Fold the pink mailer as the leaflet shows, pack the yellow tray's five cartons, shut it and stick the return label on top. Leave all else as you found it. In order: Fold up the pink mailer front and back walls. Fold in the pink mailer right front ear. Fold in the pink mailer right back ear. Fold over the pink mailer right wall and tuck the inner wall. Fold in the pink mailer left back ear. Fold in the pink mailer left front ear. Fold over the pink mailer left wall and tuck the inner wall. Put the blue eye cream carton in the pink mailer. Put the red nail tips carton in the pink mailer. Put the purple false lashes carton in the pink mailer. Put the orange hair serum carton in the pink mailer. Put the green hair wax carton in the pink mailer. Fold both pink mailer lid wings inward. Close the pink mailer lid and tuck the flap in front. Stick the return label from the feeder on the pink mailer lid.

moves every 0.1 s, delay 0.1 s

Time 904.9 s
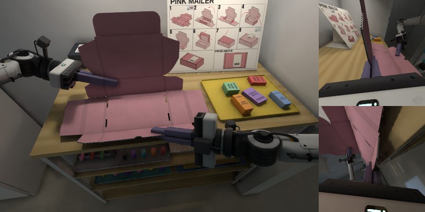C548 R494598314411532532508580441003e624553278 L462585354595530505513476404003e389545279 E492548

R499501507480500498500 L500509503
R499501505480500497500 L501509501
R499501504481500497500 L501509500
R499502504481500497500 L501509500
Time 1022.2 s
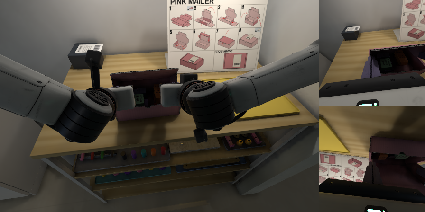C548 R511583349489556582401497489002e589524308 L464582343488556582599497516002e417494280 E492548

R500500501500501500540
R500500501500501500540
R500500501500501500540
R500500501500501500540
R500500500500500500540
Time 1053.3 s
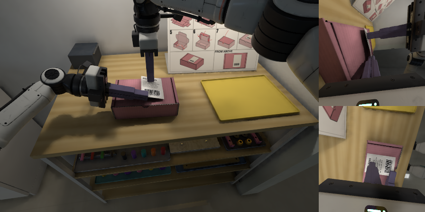C548 R490589362501600500508500400000e547523312 L489587340597523501523403501000e396577270 E492548

R500507500
hold
hold
L500500500500500500512
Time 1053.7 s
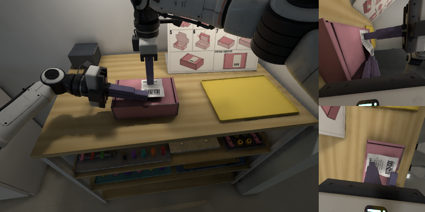C548 R490591362500600500508500400000e547524313 L489587341597523501523403501000e396577270 E492548

hold
hold
hold
hold
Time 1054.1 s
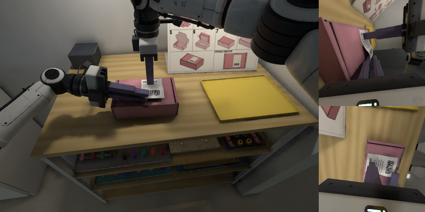C548 R490591362500600500508500400000e547524313 L489586340597523501523403501012e396577270 E492548

R501503500
L498500494
L496499482
L495499476
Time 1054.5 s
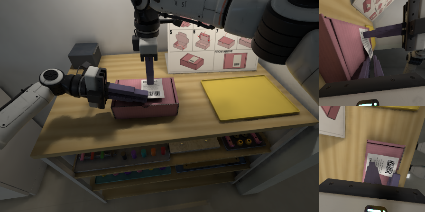C548 R490591362500600500508500400000e547524313 L489586338597523501523403501012e395577269 E492548

L495500476
L498501483499499501500
L501503491499497502500
L505509497499494505500
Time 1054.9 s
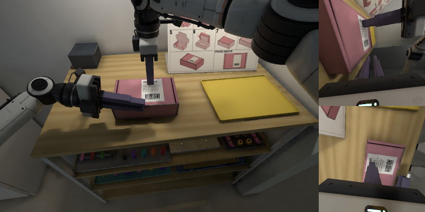C548 R490591362500600500508500400000e548524313 L487586329597524503524403502012e389579261 E492548

L509515499499491509500e489490495
L512518500499488512500
L512519501499486513500
L510517501499488511500
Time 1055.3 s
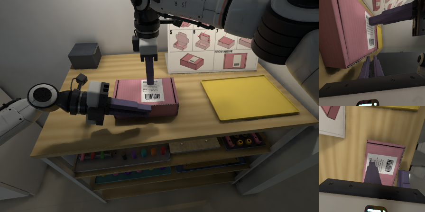C548 R490591362500600500508500400000e547524313 L491593329591538517537408508012e384575259 E492548

L507511502499492507500
L504506505499495504500
L504502508
R501503495 L503501507500499501500
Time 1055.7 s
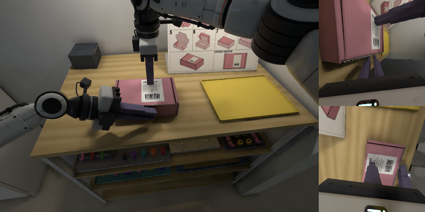C548 R490591362500600500508500400000e547524313 L494597330585547526545412514012e383571261 E492548

R503503485
R504504476
R504504473 L499500502
R504505472
